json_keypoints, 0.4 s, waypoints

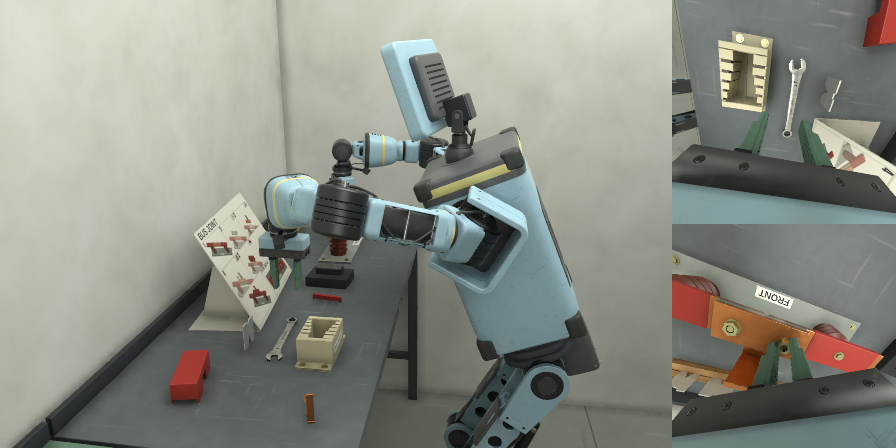R 511 -502 139, 1 1 -100, -57 82 0, 17. L 474 233 162, 0 0 -100, 100 -3 0, 43. Base. Camera 12 1521 724, 24 -93 -29, -97 -24 -4
{"right": {"points": [509.9, -502.9, 258.7, 521.9, -516.8, 138.7, 501.0, -486.9, 138.7]}, "left": {"points": [473.9, 233.3, 282.4, 505.8, 232.1, 162.5, 442.8, 234.2, 162.3]}, "base": [0.0, 0.0, 0.000]}

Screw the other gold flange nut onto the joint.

{"right": {"points": [510.1, -503.1, 258.8, 529.9, -519.8, 138.9, 493.0, -483.9, 138.8]}}
